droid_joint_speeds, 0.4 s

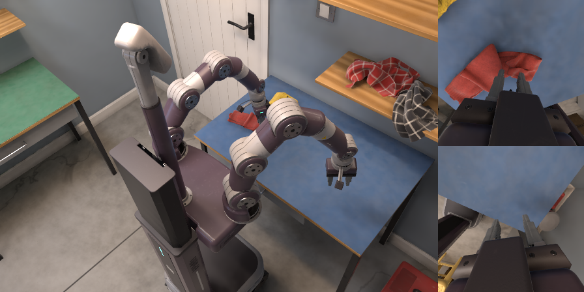R joints 31 10 20 111 8 33 -77, 378 -362 952, 14 1 -99, 63 -78 8, 50. L joints -7 40 22 82 12 33 -37, 510 112 826, 4 -11 -99, -56 -82 7, 30. Torso joints 661. Base. Camera -384 -659 2066, 41 51 -76, 70 -71 -9

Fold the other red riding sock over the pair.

[0.00, 0.00, 0.00, 0.00, 0.00, 0.00, 0.00, 0.47, 0.08, -0.09, 0.03, 0.10, 0.04, -0.12, 0.46, 0.63, 0.000, 0.000, 0.000, 0.000]
